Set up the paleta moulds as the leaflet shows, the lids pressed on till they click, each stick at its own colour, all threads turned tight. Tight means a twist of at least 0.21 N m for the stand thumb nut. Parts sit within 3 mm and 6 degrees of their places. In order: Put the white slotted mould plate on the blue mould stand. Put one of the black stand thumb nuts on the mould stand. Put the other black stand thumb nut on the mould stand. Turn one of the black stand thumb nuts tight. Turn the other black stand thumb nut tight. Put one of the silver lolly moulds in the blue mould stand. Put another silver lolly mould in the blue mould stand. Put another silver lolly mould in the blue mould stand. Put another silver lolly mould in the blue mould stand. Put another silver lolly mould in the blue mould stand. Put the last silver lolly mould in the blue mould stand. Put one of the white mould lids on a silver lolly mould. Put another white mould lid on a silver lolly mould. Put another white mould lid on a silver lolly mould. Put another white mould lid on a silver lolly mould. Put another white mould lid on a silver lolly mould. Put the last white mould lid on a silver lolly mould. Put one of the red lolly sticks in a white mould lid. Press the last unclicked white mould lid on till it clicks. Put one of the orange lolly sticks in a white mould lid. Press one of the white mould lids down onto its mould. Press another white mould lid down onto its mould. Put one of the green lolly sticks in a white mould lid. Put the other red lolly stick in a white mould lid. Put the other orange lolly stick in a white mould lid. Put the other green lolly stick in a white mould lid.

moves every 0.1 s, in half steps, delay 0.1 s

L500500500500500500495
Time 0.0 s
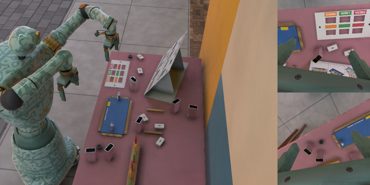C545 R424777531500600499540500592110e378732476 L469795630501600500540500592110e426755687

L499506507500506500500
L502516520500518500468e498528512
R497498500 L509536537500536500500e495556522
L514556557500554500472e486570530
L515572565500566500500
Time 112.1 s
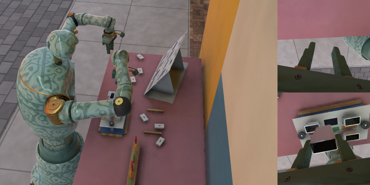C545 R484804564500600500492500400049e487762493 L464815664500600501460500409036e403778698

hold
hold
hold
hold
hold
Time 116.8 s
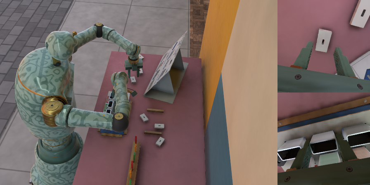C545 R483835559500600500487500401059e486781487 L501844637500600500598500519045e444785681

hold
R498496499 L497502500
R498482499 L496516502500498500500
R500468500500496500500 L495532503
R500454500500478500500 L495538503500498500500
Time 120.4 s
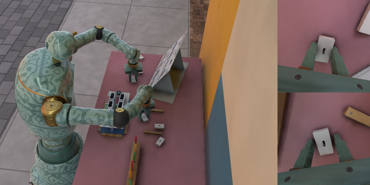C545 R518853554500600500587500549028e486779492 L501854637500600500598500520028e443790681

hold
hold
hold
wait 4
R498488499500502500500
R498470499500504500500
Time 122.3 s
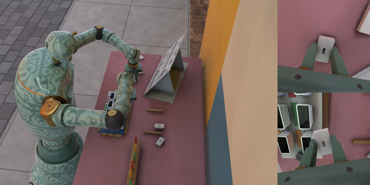C545 R489825547501600501600499509028e481763476 L501854637500600500598500520028e443790681

R403492477499526502500
R415492479499522502500
R438496484500516503500
R462498490500510503500
R480498497
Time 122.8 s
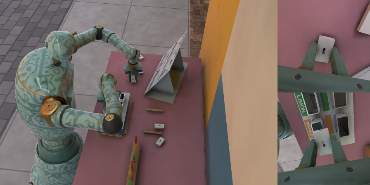C545 R468823542501600501599499489028e480764470 L501854637500600500598500520028e443790681

R493500499499502502500
hold
hold
R500508510
R499516517500498500500
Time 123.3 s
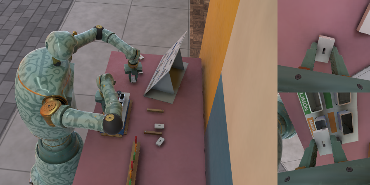C545 R467823542500600500599500487028e480764470 L501854637500600500598500520028e443790681

R500522516
R501526511
R499526504
R499526502
R499522502
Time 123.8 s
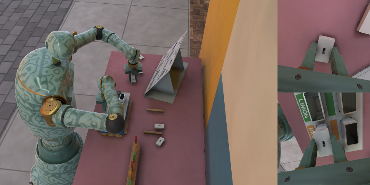C545 R467830545500600500599500488028e482768474 L501854637500600500598500520028e443790681

R498524499
R500526500
R500524500
R500508500
R500492500
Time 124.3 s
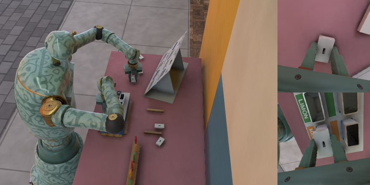C545 R467830545500600500599500488028e482768474 L500854637500600500598500520028e443790681

R498476499
R498466499
R498476499
hold
hold
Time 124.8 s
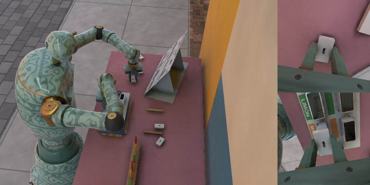C545 R467825545500600500599500488028e481765474 L501853637500600500598500520028e443790681

hold
R499508502
R499518502
R498522499
R498520499
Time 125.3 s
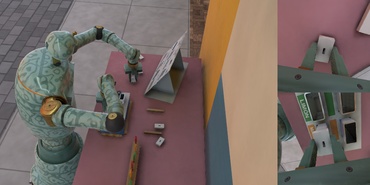C545 R467828545500600500599500488028e482767474 L501854637500600500598500520028e443790681

hold
R499502502
hold
R498500499
R498500499500500500510
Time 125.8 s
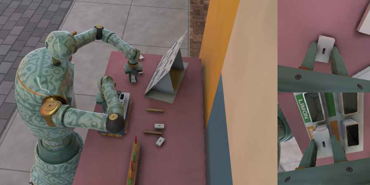C545 R467830545500600500599500488028e482768475 L501854637500600500598500520028e443790681

hold
hold
hold
R500496500 L498496499
R500484500 L498482499
R501468498500502500500 L498464499500502500500
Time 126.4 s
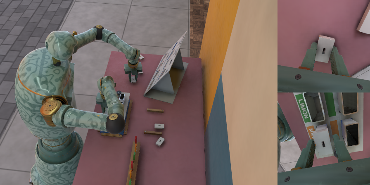C545 R467830545500600500599500488038e482768475 L501853637500600500598500520028e443790681

R515446497500520500500 L495438493500506500500
R537436496500540500503 L491416483500508500500
R566468494500552500500 L483410461502508501500
R589510491500554500503 L474420439502510501500
R600532490500556500500 L468438421502512501500
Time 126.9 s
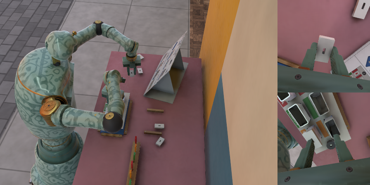C545 R478819544500600500591500458044e480763472 L498833631501600500599499514028e444781681

R600540490498556499500 L460458409500510503500
R598542489498554499500 L457476402499510502500
R600542490500554497500 L457488400499510502500
R600544490500556497500 L457494400499510502500
R600544490500556497500 L457494397500510500500
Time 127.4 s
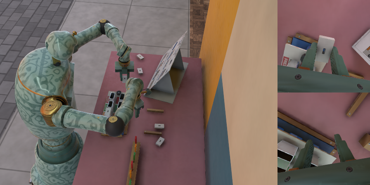C545 R506830541499600500557500418044e481770472 L488825605500600500600500504028e454773671

R597542490500554497500 L457492397500510500500
R597542490500554497500 L457492400499510502500
R594542491500552497500 L457494400497510500500
R586538491498548499500 L459494401498510499500
R565528495500536497500 L460494402500510500500
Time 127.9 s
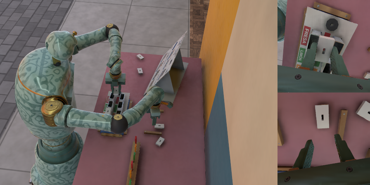C545 R532841538499600500509500400044e485778483 L476823576500600500600500494028e467767651

R541518497500522497500 L462494409499508502500
R518508496500510497500 L472494432497506500500
R504504501 L481496457498504499500e508504461
L491498480e505510484
Le502506494
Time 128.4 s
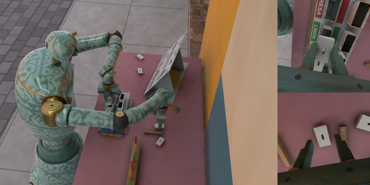C545 R540845538500600500495500400044e486782490 L468822558500600500599500488028e472764630

R500498500
hold
hold
hold
R496516502500498500500 L501510508500502500500
R493534505500496500500 L502518517
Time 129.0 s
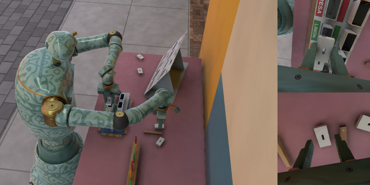C545 R540845538500600500495500400044e486782490 L469822558500600500599500488028e473765629

R496540505500496500500 L502524517500502500500
R498536503 L501526511500502500500
R497520500 L499526504
R498506499500500500460 L497524500
R500498500500500500460 L498522499
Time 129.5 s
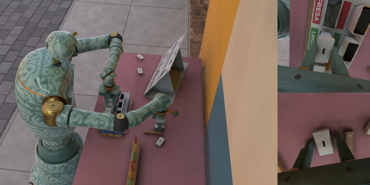C545 R539854538500600500497500400044e486787491 L469830561500600500599500487028e473770633

R499498502500500500460 L497524500
R500500500 L497524500
L497522500
L499510502
L499494502
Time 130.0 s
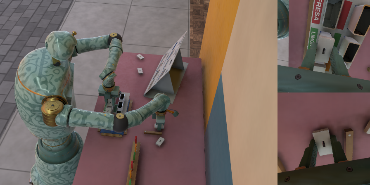C545 R539854538500600500497500400028e486787491 L469830560501600500599499487028e473771633

L497478500
L498466499
L498476499
hold
hold
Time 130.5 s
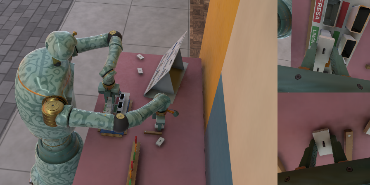C545 R539854538500600500497500400028e486787491 L469825560500600500599500487028e473767633

L499508502
L499516502
L500520500
L498520499
L498512499
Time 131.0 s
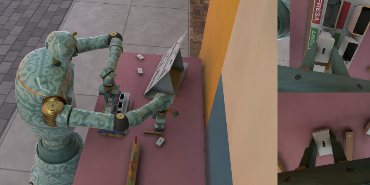C545 R539854538500600500497500400028e486787491 L469829561500600500599500487028e473769633

hold
hold
L497502500500500500510
hold
L500500500
L500498500
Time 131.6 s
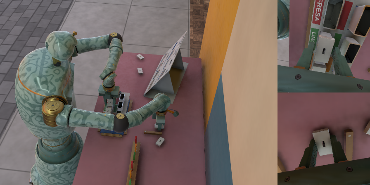C545 R539854538500600500497500400028e486787491 L469830561500600500599500487038e473770633

R498496499 L498496499
R498486499500494500500 L498484499
R497470500500488500500 L501468506
R484446500500472500500 L512458527500496500500
R469430501500454500500 L522460553500492500503
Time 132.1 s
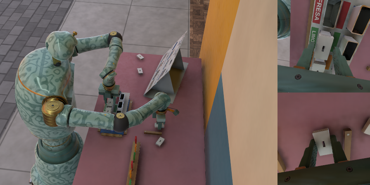C545 R539851538500600500502500400028e486785491 L469826561500600500599500487038e473767633

R443434501500444500500 L532484576500490500500
R420444501500440500500 L540510591500490500500e474526587
R406458502500438503500 L543524598500490500500
R401466503500438503500 L543526598500490500503
R399470502500438503500 L544526599500490500500
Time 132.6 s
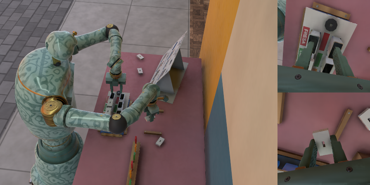C545 R522835539501600500551500414028e484773478 L479824582500600500600500495041e466769654

R402472501499438502500 L544524596500490500500
R401472503499438502500 L544526596501490498500
R399470502500438503500 L545526597501490498500
R405472501500440503500 L545524597503490500500
R413474503499446502500 L545524597503490500500
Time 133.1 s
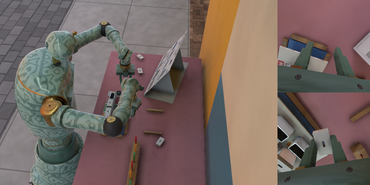C545 R495827540501600500590499457028e480766469 L491832610500600499600500505044e454777672

R436482500499462502500 L544526596500490500500
R460490502500476503500 L545526597498490499500
R482494501500488503500 L547524598501490498500
R493498499 L545524597501490498500
L544524593501490498500
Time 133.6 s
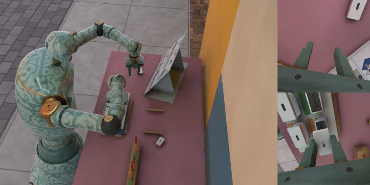C545 R481823540500600500599500488028e478763468 L504839638499600499599501515044e445783680

L541522586501490498500
L532516563501494498500
L520510539501496498500
L509504517
hold
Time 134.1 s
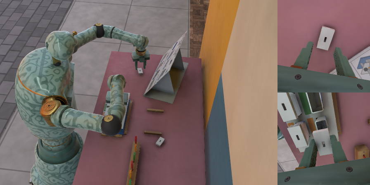C545 R481823540500600500599500488028e478763468 L512844658499600499598501522044e444786681

hold
hold
R501508508 L496516502501506498500
R502518517 L493534505501510498500
R503524515 L496540505500508500500
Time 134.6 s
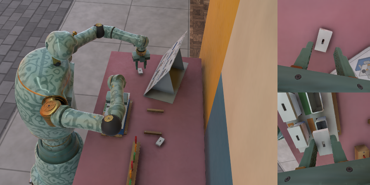C545 R481823541500600500599500488028e479763469 L513846659500600500598500520044e444787681

R501526511 L499536502
R499526504 L498520499
R500524500 L498504499498500499460
R498522499501500498500 L497500500498500499460
R498522499 L499500502500500500463
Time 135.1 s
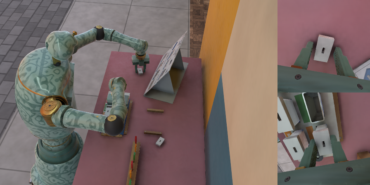C545 R481830543500600500599500488028e481767471 L512853659500600500599500516036e443790681

R500524500
R500520500
R500506500 L501500498
R500492500
R500476500
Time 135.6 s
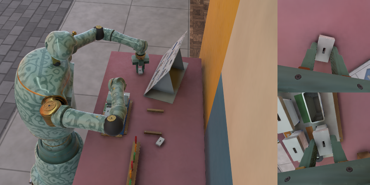C545 R481831543500600500599500488028e481767471 L512853660500600500599500516028e443790681

R500464500
R498474499
hold
hold
hold
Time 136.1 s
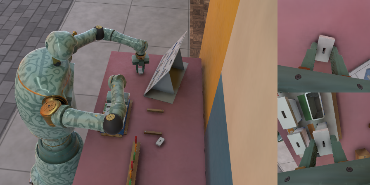C545 R481825543500600500599500488028e480764471 L512853659500600500599500516028e443790681

R499508502
R499518502
R500522500
R498520499
R498512499
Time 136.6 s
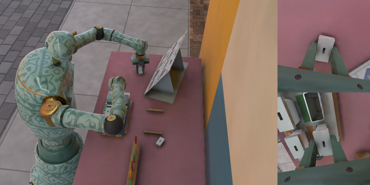C545 R481829543500600500599500488028e480766471 L512853659500600500599500516028e443790681

hold
hold
hold
R500500500500500500510
hold
hold
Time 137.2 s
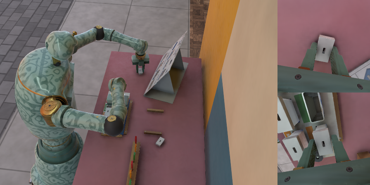C545 R481830543500600500599500488038e481767471 L512853659500600500599500516028e443790681

hold
R499492502 L500492500
R499478502 L500478500
R504460495500502500500 L497454495500502500500
R514438488500508500500 L491430485500506500500
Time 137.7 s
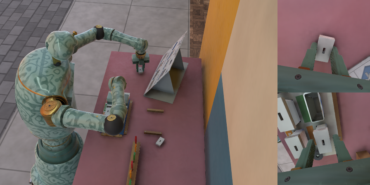C545 R482827543500600500599500488038e480766471 L512850659500600500599500516028e443790681

R537448479500514500503 L482420468500508500500
R561486464500516500500 L471426446500508500500
R576518456499518502506 L463444427500508503500
R582534455500518500500 L456464414500508503500
R582542455498516499500 L452480409500508503500
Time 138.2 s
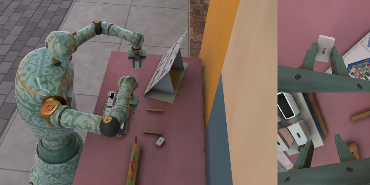C545 R496822535499600500597501474044e477762466 L505832645501600500600499509028e442781682

R580542454498516499500 L452486406499508502500
R580542454501518498500 L452486406499508502500
R580544457500518497500 L451488405499508502500
R580544457498518499500 L451488405499508502500
R580544457500518497500 L452488406499508502500
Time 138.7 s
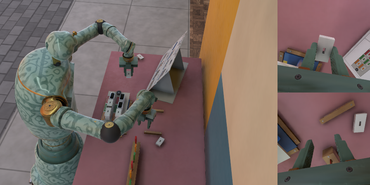C545 R519834522499600500591501459044e477769463 L493828619501600500600499501028e448777678

R578542457500516497500 L452488406499510502500
R574538459500514497500 L452488406499510502500
R559532468500512497500 L454488407500508500500
R540522478500508497500 L452488406500508500500
R523512487498504499500 L452488409499508502500
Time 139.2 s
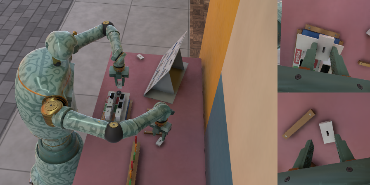C545 R538844512499600500584501447044e480776469 L480825593501600501600499493028e459771665

L456488414499508502500
L463490430500506500500
R499500502501502498500 L476492453498504499500
L486496473
R499498502
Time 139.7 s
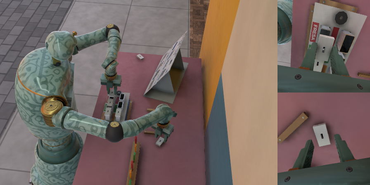C545 R540845511500600500583500445044e481777470 L471822574501600500599499487028e468765647

L498498499499500502500
R498498499
hold
L498496499503500500500
L498490499507500498500
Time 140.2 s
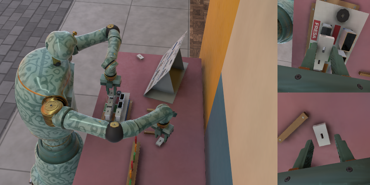C545 R540845511500600500583500445044e481777470 L471822574500600500599500487028e468765646

L498490496514500498500
L498500493524500496500
L499506492527500496500
L499506492525500497500
L498504496518500496500
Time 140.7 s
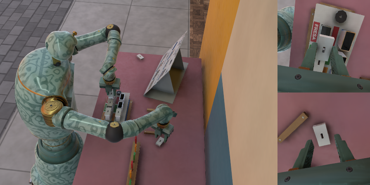C545 R540845510500600500583500445044e481777470 L471822572502598518599500487028e470758636

hold
hold
hold
hold
L500508510
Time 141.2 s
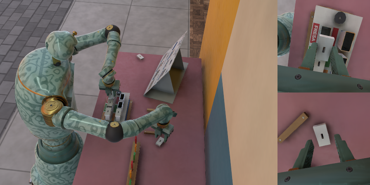C545 R540845511500600500583500445044e481777470 L470822572504597523599499487028e470755630

L501518521500498500500
L501524521
L499526517e505528517
L500526510
L499534507
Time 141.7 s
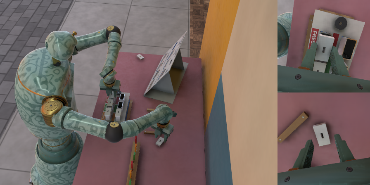C545 R540845510500600500583500445044e481777470 L471827576504597523599499488028e471759634

L499538504
L497538500
L499536502
L499526502
L500504503
